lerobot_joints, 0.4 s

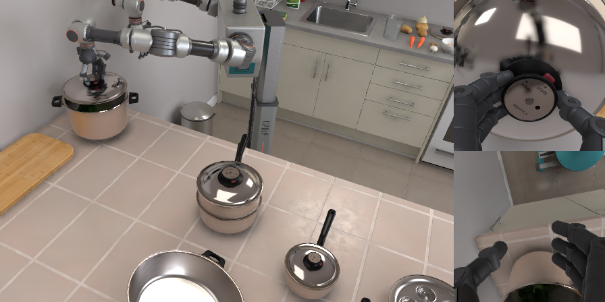R joints 105 13 -93 79 -78 92 104, 538 1 270, 3 0 -100, -79 62 -2, 55, tips 0 -37 145, 23 36 146, 0 36 147, -23 36 146. L joints 111 25 -118 46 -63 91 78, 707 271 281, 0 0 -100, 46 89 0, 56, tips 0 39 145, 23 -28 146, 0 -35 147, -23 -29 146. Torso joints 777. Base. Camera 351 1894 1182, -11 -77 -63, -99 11 5
{"right_j1.pos": 104.8, "right_j2.pos": 13.0, "right_j3.pos": -92.6, "right_j4.pos": 78.9, "right_j5.pos": -77.6, "right_j6.pos": 92.5, "right_j7.pos": 103.9, "right_grip.pos": 44, "right_thumb_x.pos": 0.0, "right_thumb_y.pos": -37.2, "right_thumb_z.pos": 144.8, "right_index_x.pos": 23.0, "right_index_y.pos": 35.6, "right_index_z.pos": 146.4, "right_middle_x.pos": 0.0, "right_middle_y.pos": 35.7, "right_middle_z.pos": 146.6, "right_ring_x.pos": -23.0, "right_ring_y.pos": 36.0, "right_ring_z.pos": 146.5, "left_j1.pos": 111.2, "left_j2.pos": 25.4, "left_j3.pos": -118.3, "left_j4.pos": 45.7, "left_j5.pos": -63.3, "left_j6.pos": 90.7, "left_j7.pos": 78.1, "left_grip.pos": 44, "left_thumb_x.pos": 0.0, "left_thumb_y.pos": 38.6, "left_thumb_z.pos": 144.7, "left_index_x.pos": 23.0, "left_index_y.pos": -27.6, "left_index_z.pos": 145.9, "left_middle_x.pos": 0.0, "left_middle_y.pos": -34.7, "left_middle_z.pos": 146.5, "left_ring_x.pos": -23.0, "left_ring_y.pos": -28.5, "left_ring_z.pos": 146.0, "t1.pos": 776.6, "forward.pos": 0.0, "left.pos": 0.0, "turn_left.pos": 0.0}

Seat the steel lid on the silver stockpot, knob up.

{"right_j1.pos": 104.8, "right_j2.pos": 13.1, "right_j3.pos": -92.6, "right_j4.pos": 79.1, "right_j5.pos": -77.6, "right_j6.pos": 92.4, "right_j7.pos": 104.1, "right_grip.pos": 44, "right_thumb_x.pos": 0.0, "right_thumb_y.pos": -38.2, "right_thumb_z.pos": 144.7, "right_index_x.pos": 23.0, "right_index_y.pos": 35.7, "right_index_z.pos": 146.2, "right_middle_x.pos": 0.0, "right_middle_y.pos": 36.0, "right_middle_z.pos": 146.7, "right_ring_x.pos": -23.0, "right_ring_y.pos": 36.0, "right_ring_z.pos": 146.4, "left_j1.pos": 108.2, "left_j2.pos": 24.6, "left_j3.pos": -118.1, "left_j4.pos": 47.0, "left_j5.pos": -64.1, "left_j6.pos": 87.3, "left_j7.pos": 78.8, "left_grip.pos": 32, "left_thumb_x.pos": 0.0, "left_thumb_y.pos": 12.5, "left_thumb_z.pos": 137.9, "left_index_x.pos": 23.0, "left_index_y.pos": -17.0, "left_index_z.pos": 143.8, "left_middle_x.pos": 0.0, "left_middle_y.pos": -12.1, "left_middle_z.pos": 140.7, "left_ring_x.pos": -23.0, "left_ring_y.pos": -16.2, "left_ring_z.pos": 143.1, "t1.pos": 776.8, "forward.pos": 0.0, "left.pos": 0.0, "turn_left.pos": 0.0}
